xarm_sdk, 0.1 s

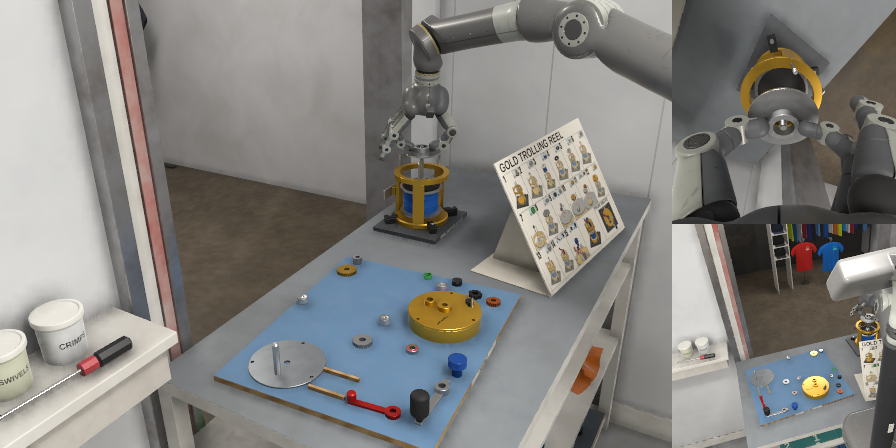R 810 -267 1006, 11 -9 -99, 86 51 5, 34, tips 0 -30 157, 30 95 176, 0 28 160, -30 95 176. Base. Camera 105 1147 1522, 52 -75 -41, -83 -55 -4
arm.set_servo_cartesian([810.0, -267.5, 1005.9, 177.1, 7.9, 120.4])
arm.set_gripper_position(192)
arm.move_thumb(0.0, -30.0, 157.4)
arm.move_index(30.3, 94.7, 176.5)
arm.move_middle(0.0, 27.7, 160.1)
arm.move_ring(-30.3, 94.7, 175.9)
base.move(0.0, 0.0, 0.0)

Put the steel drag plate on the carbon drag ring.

arm.set_servo_cartesian([810.1, -267.5, 976.7, 177.0, 8.0, 120.4])
arm.set_gripper_position(108)
arm.move_thumb(0.0, -19.9, 152.9)
arm.move_index(30.3, 95.3, 176.1)
arm.move_middle(0.0, 10.5, 153.1)
arm.move_ring(-30.3, 95.5, 176.0)
